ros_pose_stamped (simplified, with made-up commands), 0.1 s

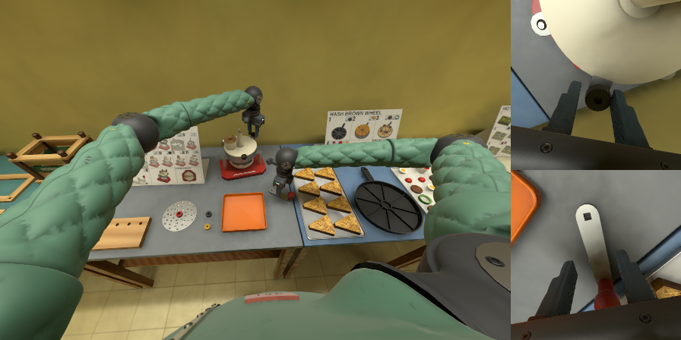R 585 -262 59, 0 0 -100, 71 -71 0, 45. L 898 -200 175, 0 0 -100, 75 67 0, 34. Base. Head -14 47. Camera 142 -25 738, 65 -16 -74, -24 -97 0
right_pose: {position: {x: 0.5849, y: -0.2616, z: 0.0593}, orientation: {x: 0.924, y: 0.382, z: 0.000, w: 0.001}}
right_gripper: {position: 0.0445}
left_pose: {position: {x: 0.8982, y: -0.2003, z: 0.1753}, orientation: {x: 0.409, y: 0.913, z: 0.002, w: 0.002}}
left_gripper: {position: 0.0337}
base: {forward: 0.0000, left: 0.0000, turn_left: 0.000}
head: {pan: -0.243, tilt: 0.828}

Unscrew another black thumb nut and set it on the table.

right_pose: {position: {x: 0.5857, y: -0.2619, z: 0.0584}, orientation: {x: 0.924, y: 0.382, z: 0.000, w: 0.001}}
left_pose: {position: {x: 0.8988, y: -0.2013, z: 0.1743}, orientation: {x: 0.440, y: 0.898, z: 0.002, w: 0.001}}
base: {forward: 0.0001, left: -0.0001, turn_left: 0.000}
